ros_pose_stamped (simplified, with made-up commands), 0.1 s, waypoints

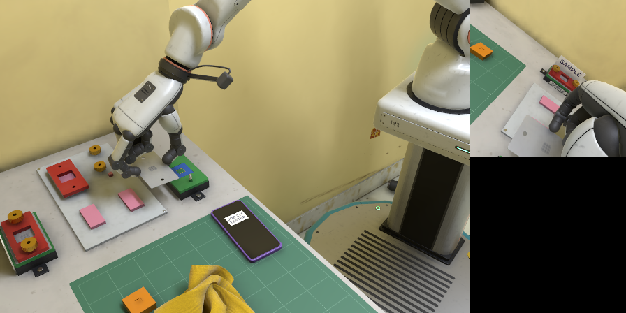R 647 -354 861, 1 0 -100, 97 -22 1, 30, tips 22 31 159, 23 101 157, 9 63 94, -14 59 84, -31 58 76. Camera 1086 258 1449, -60 -53 -60, -66 75 0
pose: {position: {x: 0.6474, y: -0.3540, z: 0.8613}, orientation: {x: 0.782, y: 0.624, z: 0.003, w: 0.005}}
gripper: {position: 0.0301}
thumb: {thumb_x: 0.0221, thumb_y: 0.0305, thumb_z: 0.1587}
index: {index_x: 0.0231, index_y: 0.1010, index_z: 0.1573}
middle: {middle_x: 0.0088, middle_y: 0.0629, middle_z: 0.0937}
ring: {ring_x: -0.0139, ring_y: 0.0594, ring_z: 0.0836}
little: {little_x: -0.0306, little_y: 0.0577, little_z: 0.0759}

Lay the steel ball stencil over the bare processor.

pose: {position: {x: 0.6206, y: -0.3487, z: 0.8600}, orientation: {x: 0.780, y: 0.626, z: -0.002, w: 0.000}}
gripper: {position: 0.0149}
thumb: {thumb_x: 0.0225, thumb_y: 0.0337, thumb_z: 0.1580}
index: {index_x: 0.0237, index_y: 0.0976, index_z: 0.1557}
middle: {middle_x: 0.0088, middle_y: 0.0624, middle_z: 0.0944}
ring: {ring_x: -0.0139, ring_y: 0.0597, ring_z: 0.0834}
little: {little_x: -0.0302, little_y: 0.0576, little_z: 0.0764}
